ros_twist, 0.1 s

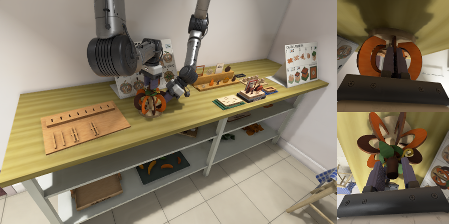R 8 -62 156, 0 0 -100, -100 -5 0, 35. L 39 7 63, -28 -61 -74, 91 -42 0, 4. Base. Camera 612 -541 555, -57 58 -59, 67 74 7

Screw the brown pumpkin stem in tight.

right_twist: {linear: {x: 0.000, y: 0.000, z: 0.000}, angular: {x: 0.00, y: 0.00, z: 0.00}}
right_gripper: {position: 0.028}
left_twist: {linear: {x: 0.000, y: 0.000, z: 0.000}, angular: {x: 0.00, y: 0.00, z: 0.00}}
left_gripper: {position: 0.001}
cmd_vel: {linear: {x: 0.000, y: 0.000}, angular: {z: 0.00}}
